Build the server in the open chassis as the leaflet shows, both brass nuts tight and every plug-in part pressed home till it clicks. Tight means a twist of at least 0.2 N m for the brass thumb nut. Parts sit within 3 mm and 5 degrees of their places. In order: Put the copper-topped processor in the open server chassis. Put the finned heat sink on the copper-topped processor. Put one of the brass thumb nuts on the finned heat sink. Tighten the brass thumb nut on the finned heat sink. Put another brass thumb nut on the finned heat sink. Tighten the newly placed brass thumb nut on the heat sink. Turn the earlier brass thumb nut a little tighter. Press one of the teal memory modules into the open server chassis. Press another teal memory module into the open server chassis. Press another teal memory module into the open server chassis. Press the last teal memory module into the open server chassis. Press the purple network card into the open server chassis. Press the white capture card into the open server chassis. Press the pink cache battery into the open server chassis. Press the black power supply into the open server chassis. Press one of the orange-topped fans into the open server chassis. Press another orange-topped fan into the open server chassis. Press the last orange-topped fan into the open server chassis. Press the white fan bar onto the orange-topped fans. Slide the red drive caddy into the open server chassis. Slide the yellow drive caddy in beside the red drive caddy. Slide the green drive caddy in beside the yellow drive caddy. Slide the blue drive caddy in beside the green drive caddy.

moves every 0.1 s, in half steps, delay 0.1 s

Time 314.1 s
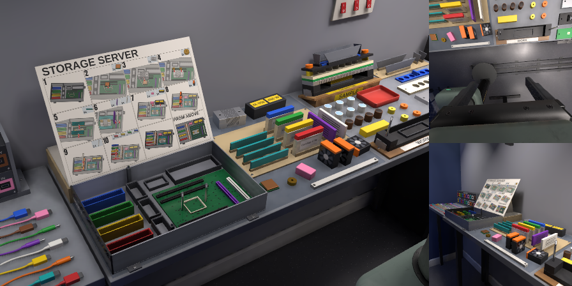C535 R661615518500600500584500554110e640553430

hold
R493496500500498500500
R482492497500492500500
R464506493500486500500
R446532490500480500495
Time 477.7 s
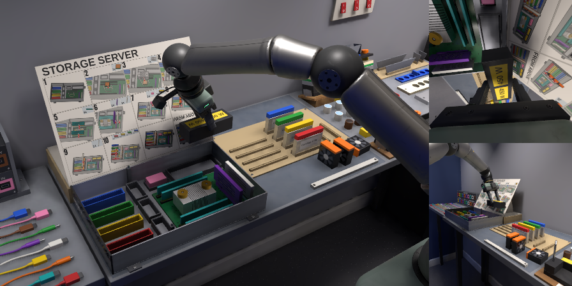C535 R506668517528590533442489581051e568596456

R473554474
R484560484
R491558489
R495550496
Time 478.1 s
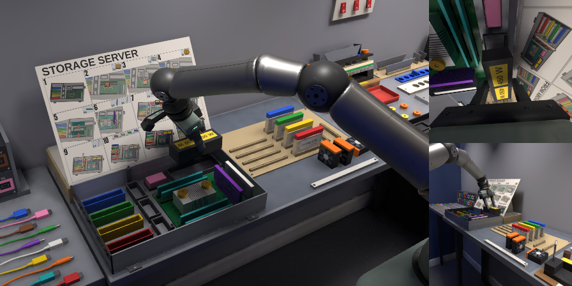C535 R500681511529590533443489581051e562603454

R499538498
R500520500
hold
hold
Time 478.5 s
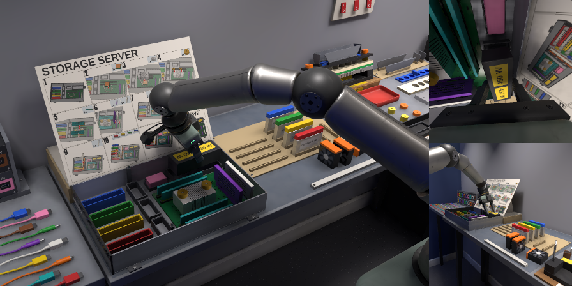C535 R500689511529590533442489581051e561607454

hold
hold
R501500497502506499500
R499504498502510499500
R499506498502506499500
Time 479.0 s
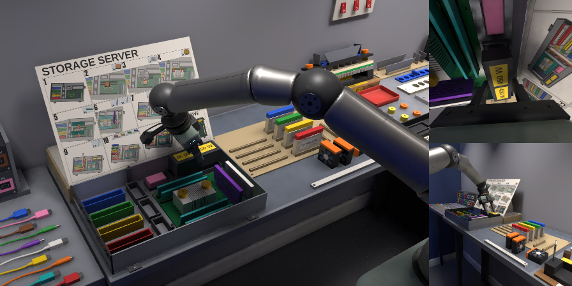C535 R500689511530590532445489583051e560608454

R500506500
R500506500
R498508501
R498508501
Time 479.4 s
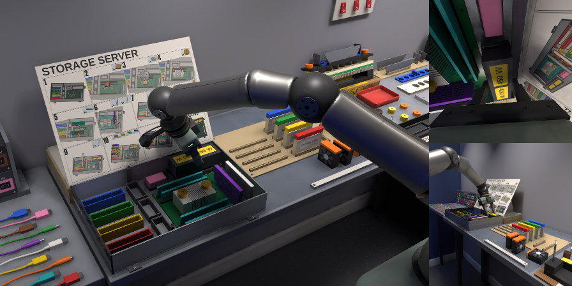C535 R500691511530590532446488584051e559610455

R500508500
R500512500
R500516500
R500520500
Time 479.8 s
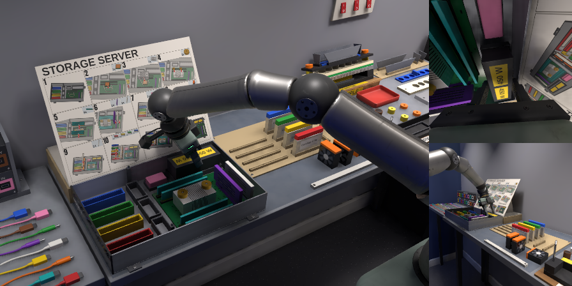C535 R500692511530590533447487584051e559611455

R500524500
hold
hold
hold
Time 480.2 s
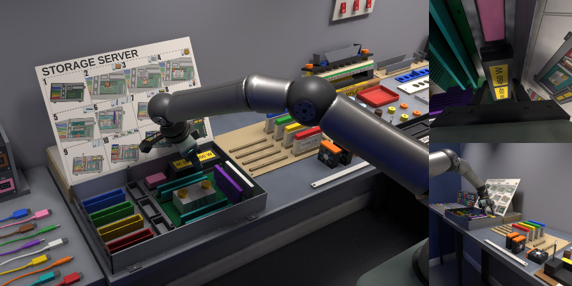C535 R500695511531590532446488584050e558612455

R502502499500500500510
R504500495501500502508
hold
R499496503
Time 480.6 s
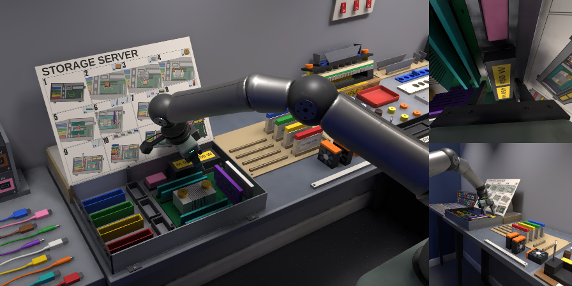C535 R500695510531590532446489584060e559611455

R499486503501500502500
R500476500
R500468500
R498476501499500505496
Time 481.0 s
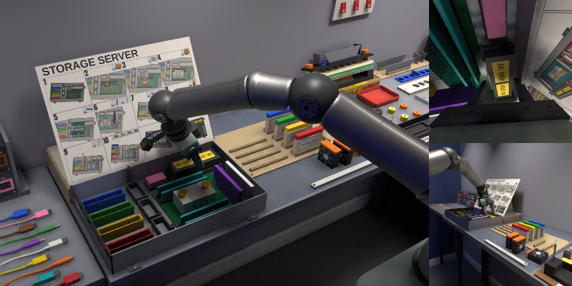C535 R500692510530590532446488584058e559610455

R499498503482498517500
R500508504465498532472
R500508504458498538500
R498508504458496538500
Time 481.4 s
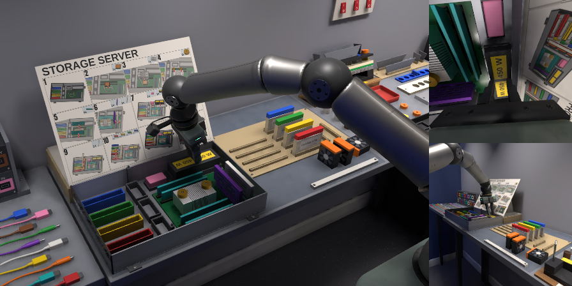C535 R500691511514598516447494585026e565605460

R498502501473498525500
hold
R496502498
hold
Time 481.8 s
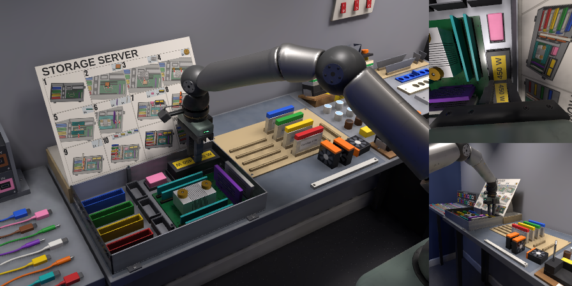C535 R500692511500600500446500584026e574602469

hold
R502504499
R502510499
R500514500
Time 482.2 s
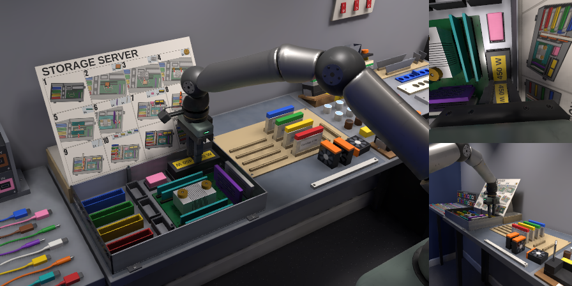C535 R500693511500600500446500584026e574602470

R500518500
R500524500
R502532499
R502540499
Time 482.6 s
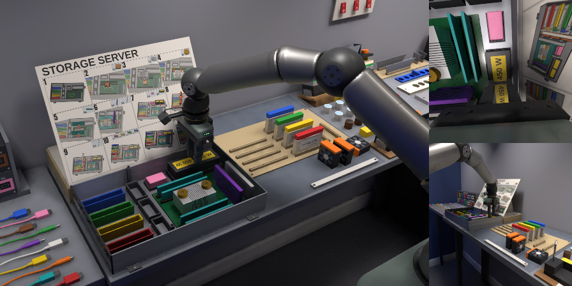C535 R500694511500600500446500584026e573603470

R502546499
hold
hold
R502526499
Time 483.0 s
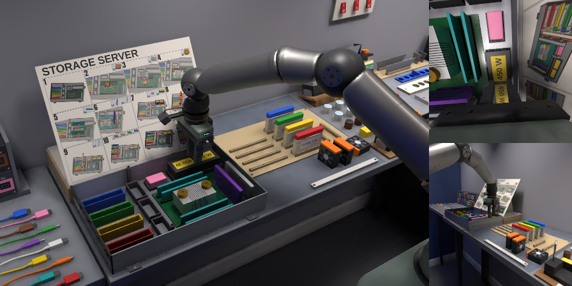C535 R500694511500600500446500584026e573604470

R503504498
R514472501499508503500
R529444506500522504500
R551448517502540508500
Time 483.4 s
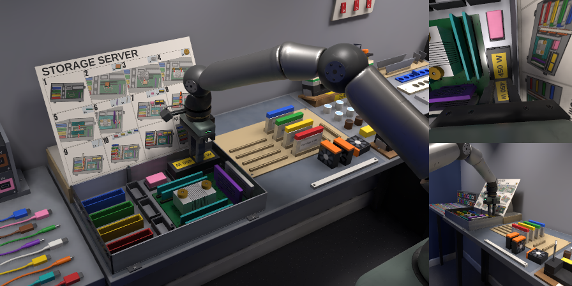C535 R502690512499600500451499587026e575601469

R570476522503556512505
R582488526504564514500
R584490525502564515505
R582492526501564513500
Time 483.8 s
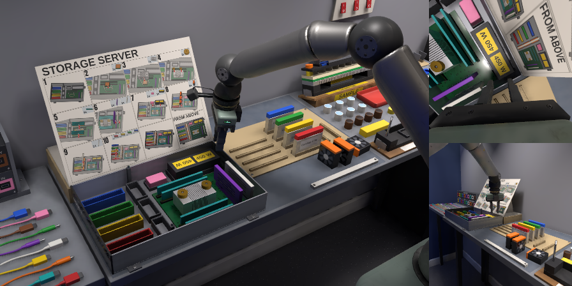C535 R518684517490599505492494600036e587585467

R585492527503564512504
R584492525505564513500
R585492527504564511504
R583492528504564511500
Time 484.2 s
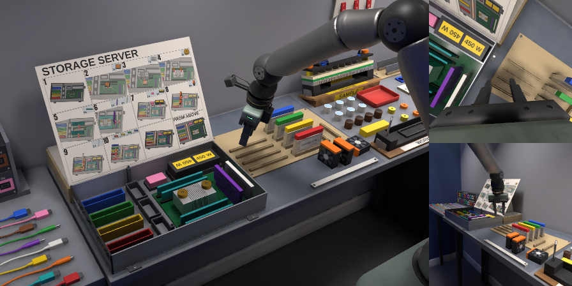C535 R537682523484598514542494591044e597574462

R583492528508564509505
R587490526509564508500
R588492528508564507504
R590492528510564506500
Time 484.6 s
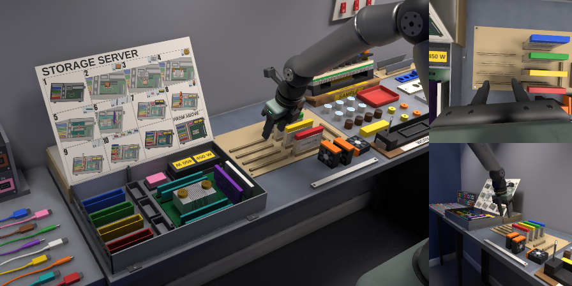C535 R556680529487595527581495559053e602568455

R590492528512564505504
R589490527513564502500
R590492528512564500504
R591492526513564499500e454512473
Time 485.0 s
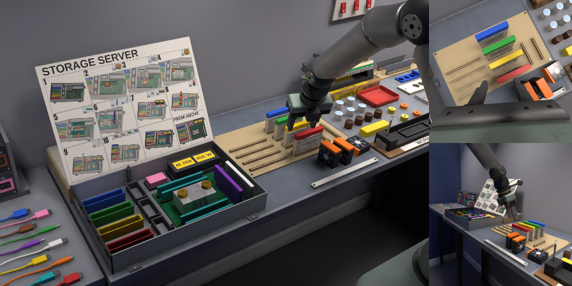C535 R577678535500592539599494513061e601565448

R593492525515564498504
R592490523514564496500
R593492525514564496504
R589500522514564496500
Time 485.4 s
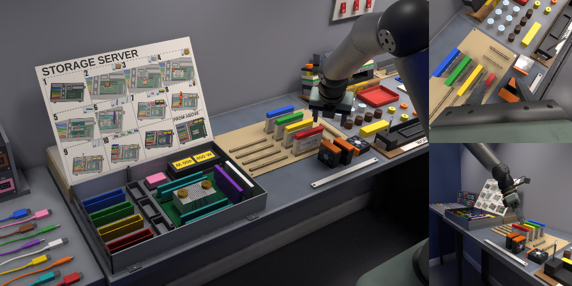C535 R598676541522587543593495463069e591569444

R585510520514560496504
R572528516512550497500
R555544512508538498503
R536556509503526498500
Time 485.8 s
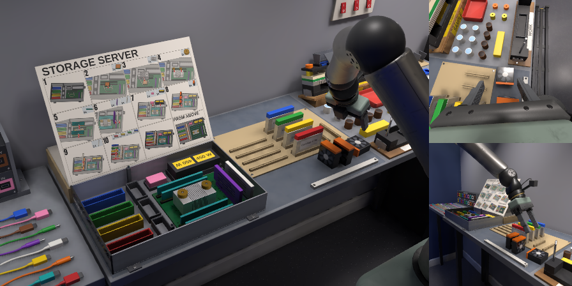C535 R615680544541583538569499428076e580579448

R521560504502514499500
R509552499503506501500
R502542499
R500524500
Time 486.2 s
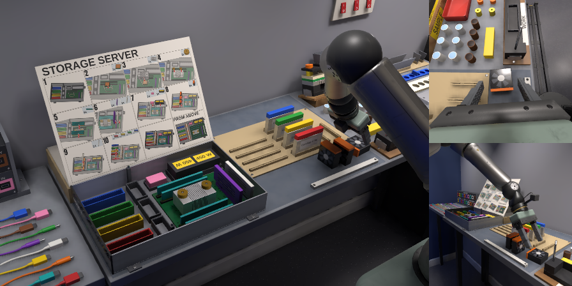C535 R619692545545582535561500421076e574588455

hold
hold
hold
hold
R500516500
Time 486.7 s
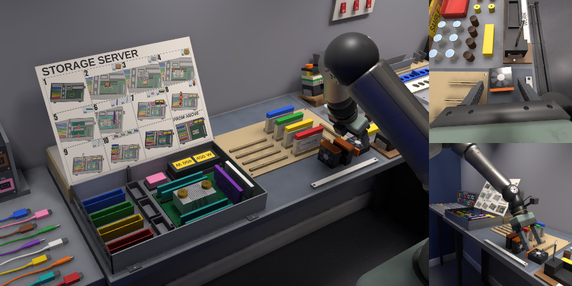C535 R619694545545582535561500421076e574590456

R500532500
R502534499
R501526497
R499516498
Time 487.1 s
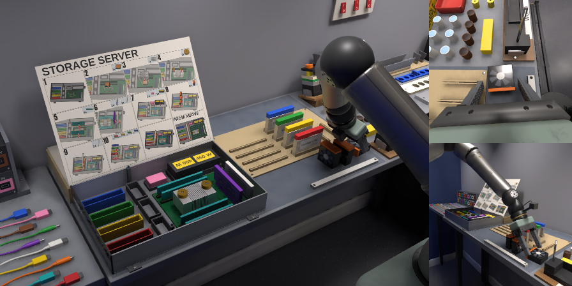C535 R619699545545582535561500421076e572593458

hold
hold
R500498500499500498460
R500500500499500498460
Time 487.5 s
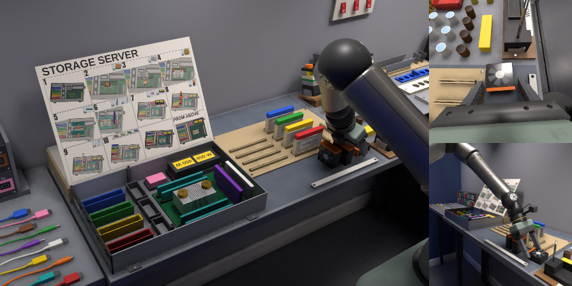C535 R619701545545582535561500421076e572594459

R500500500500500500460
R502500499500500500490
R500500500500500500490
R500500500500500500490
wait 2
